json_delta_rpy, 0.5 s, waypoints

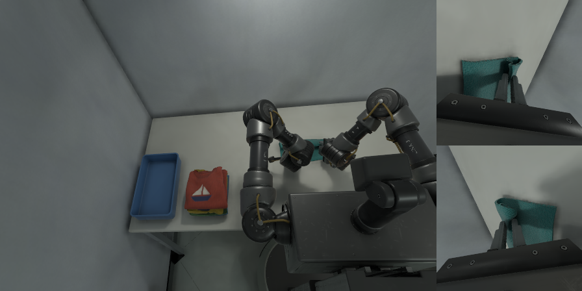R 530 -81 31, 76 7 -64, -64 1 -76, 13. L 533 83 31, 76 -10 -64, 64 -1 77, 8. Base. Camera -127 278 1074, 55 13 -83, 1 -99 -14

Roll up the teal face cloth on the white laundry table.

{"right": {"position": {"x": -9.7, "y": -0.1, "z": 6.0}, "rotation": {"roll": -0.2, "pitch": 2.0, "yaw": 0.0}, "grip": 0.18}, "left": {"position": {"x": -9.6, "y": 0.1, "z": 6.5}, "rotation": {"roll": 0.0, "pitch": 1.9, "yaw": -0.1}, "grip": 0.18}}
